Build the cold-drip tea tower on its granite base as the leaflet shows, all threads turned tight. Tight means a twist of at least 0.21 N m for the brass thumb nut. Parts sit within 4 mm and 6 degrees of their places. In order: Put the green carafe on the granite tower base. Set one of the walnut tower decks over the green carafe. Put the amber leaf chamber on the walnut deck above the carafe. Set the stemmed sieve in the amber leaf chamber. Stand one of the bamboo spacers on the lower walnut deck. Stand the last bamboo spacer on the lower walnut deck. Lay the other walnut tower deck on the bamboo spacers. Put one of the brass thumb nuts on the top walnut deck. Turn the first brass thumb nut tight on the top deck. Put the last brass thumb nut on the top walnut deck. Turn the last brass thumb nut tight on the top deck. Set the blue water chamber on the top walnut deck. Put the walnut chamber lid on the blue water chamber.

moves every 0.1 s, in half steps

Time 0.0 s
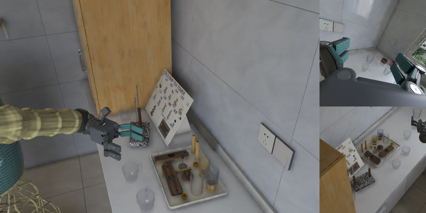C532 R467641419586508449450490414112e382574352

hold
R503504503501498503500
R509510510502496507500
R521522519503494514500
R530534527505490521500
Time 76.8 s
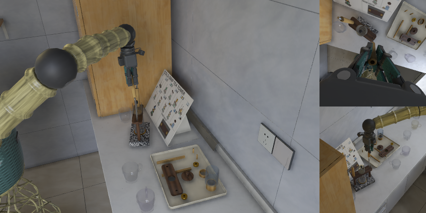C532 R456647544503600502535501406013e418577429

hold
hold
hold
R501500503
R501500503
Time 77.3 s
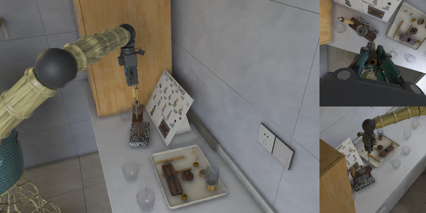C532 R456647544503600502535501406013e418577429

hold
hold
hold
R498502499
R498506499
R500508500
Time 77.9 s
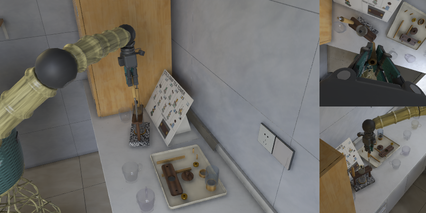C532 R456648544503600502535501406013e418577429

R500510500
R499512502
R499512502
R498510499
R498510499
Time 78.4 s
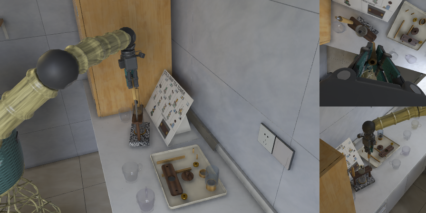C532 R456651544503600502535501406013e418578429

R498510499
R498512499
R498512499
hold
hold
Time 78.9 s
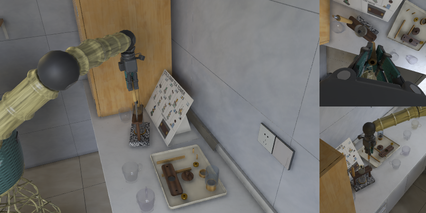C532 R456653544503600502535501406013e419578429

R499500502
hold
hold
hold
R502506501499500504500
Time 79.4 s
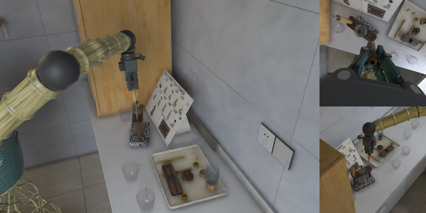C532 R456654544503600502535501406013e419578429

R504512501497500507500
R506520502
R504528501499500504500
R500542500
R500560500
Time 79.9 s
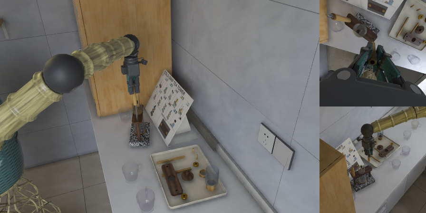C532 R457660544499600500535501406013e422583431

R500578500
R500584500
R500576500
R500560500
R498540499
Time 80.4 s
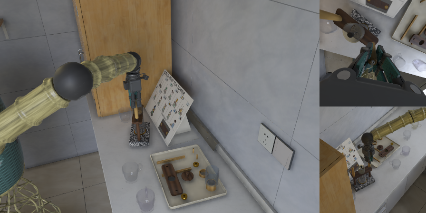C532 R457681544498600500535501406013e426590433

R497526501
R500512500
R500504500500500500517
hold
hold
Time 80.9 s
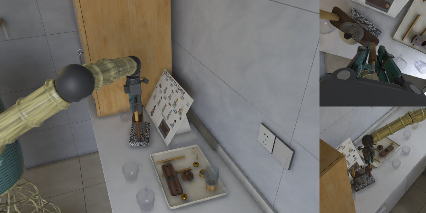C532 R457684544498600500535501406030e427591433

hold
hold
hold
hold
R500486500
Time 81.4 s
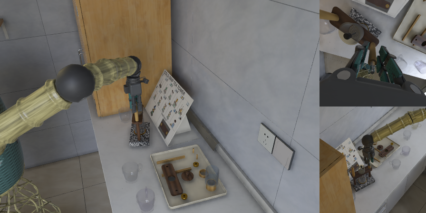C532 R457684544498600500535501406030e427591433

R500466500
R498442499
R498424499
R500408500
R504404495500496500503
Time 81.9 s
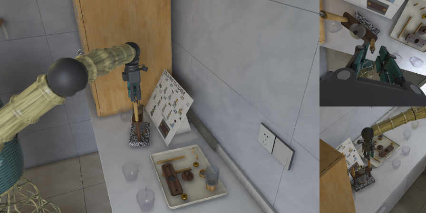C532 R457665544499600501535501406030e423585431

R516428476500486500500
R525460456501474498504
R533506442503468499500
R536540439503466499500
R536558439500466500500
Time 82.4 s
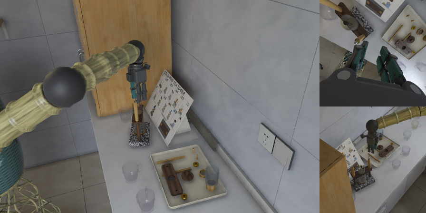C532 R464661532500600502556502417035e424587419

R536560441501466498506
R534562440503464499500
R535560438503464499500
R535562438503466499500
R536562441503466499505
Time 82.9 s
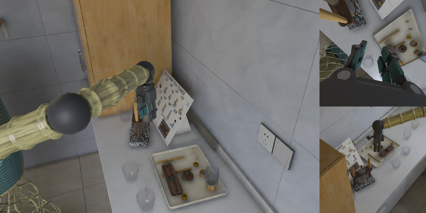C532 R474678515500600504580503440041e429599404

R536562441501466498500
R535560438501466498500
R535560438503466499500
R534560440503466499505
R536560441503466499500
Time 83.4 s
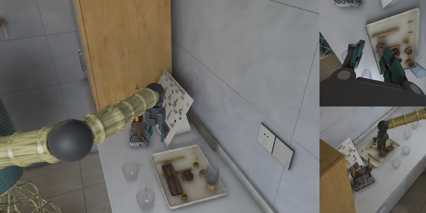C532 R485697497499600506596503473051e431612390

R536562441503466499500
R534560440503466499503
R534560440501466496506
R535560438501466496500
R536560441503466499500
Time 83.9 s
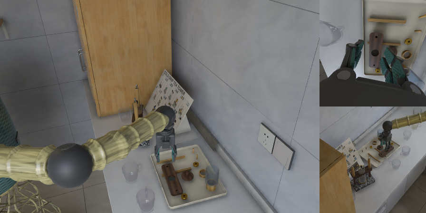C532 R493712482499600508600501502057e431624379

R532556446503468499500
R527548453501472498503
R520534465501480498500
R513522477501486498500
R506510490
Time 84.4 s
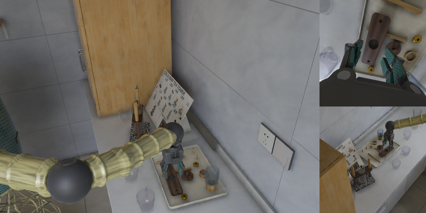C532 R500725470497600509597500526060e431632374

R501502498
R499498502500500500500
hold
hold
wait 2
R497498501
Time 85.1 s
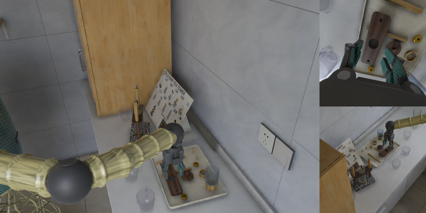C532 R500725470497600509597500526060e431632374

hold
hold
hold
R499508502
R499522502
R499538504
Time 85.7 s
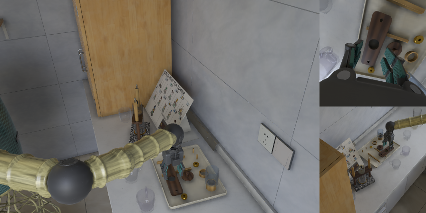C532 R500727470497600509597500526060e431633374

R500548504
R499548504498500499500
R498540506
R498530506
R499520504
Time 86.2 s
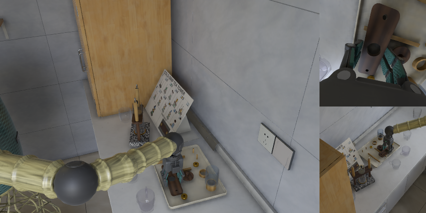C532 R500739471497600508597500526060e433638377

R499508502
hold
R500500500500500500487
hold
hold
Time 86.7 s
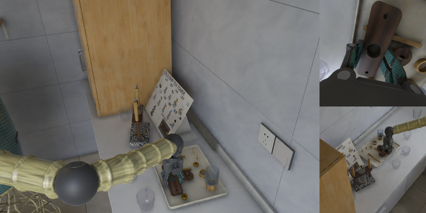C532 R500740471497600508597500526055e433638377

R499498502
hold
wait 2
R498484499
R498466499
R499442502
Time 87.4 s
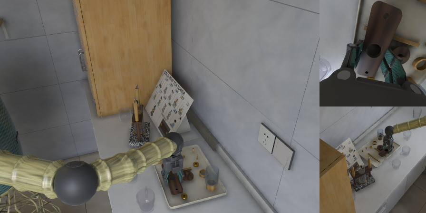C532 R500737471498600508597500526055e433637376

R499424504
R495408507
R494398510
R491396518500502500500
R485400527
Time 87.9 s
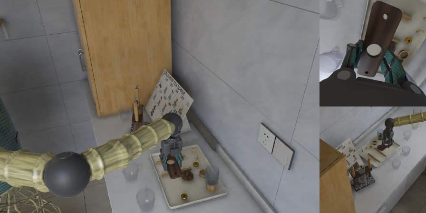C532 R499715472498600509597500526055e430626375

R482404536498502499500
R477408543498504499500
R473414554498504499500
R471420559498504499500e502464535
R465430568498506499500
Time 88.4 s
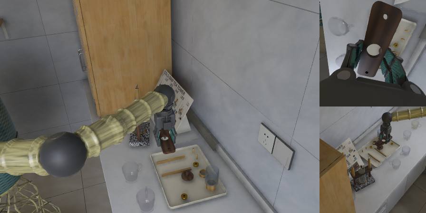C532 R493687486499600507597499522055e429614381

R463436574498508499500
R461446579496506499500
R459452585496506499500
R456460586498508499500
R456466586498508499500
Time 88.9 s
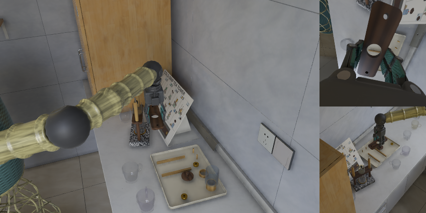C532 R483674505501600505599499516055e430604397

R455468588498506499500
R455470590498506499500
R455472590498508499500
R455472590499508497500
R455470590499508497500
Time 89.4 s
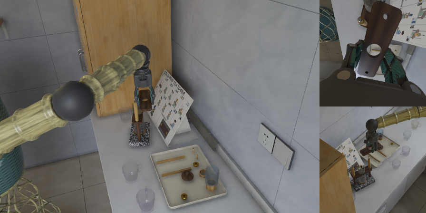C532 R471666530502600502600498509055e429596418

R455470590496508499500
R455470590496508499500
R455476588499506497500
R461500573499506497500
R469526557
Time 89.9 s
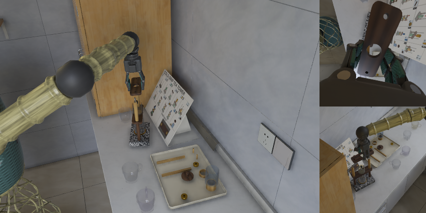C532 R458659555504600499600496502055e426590440

R485536533500502500500
R496532511
R498518499
hold
hold
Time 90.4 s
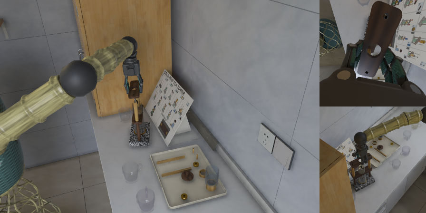C532 R456666560504600499600496501055e427593444

hold
R502500501
R506500502
R506504502500502500500
R503508503
